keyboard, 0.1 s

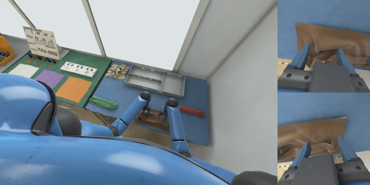R 210 839 268, -2 100 -7, 96 0 -29, 74. L 40 838 320, -2 100 -7, 96 0 -29, 74. Base. Camera 896, 0 86 51, 100 0 0

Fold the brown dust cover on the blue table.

R> f7 k1 L> f6 k2
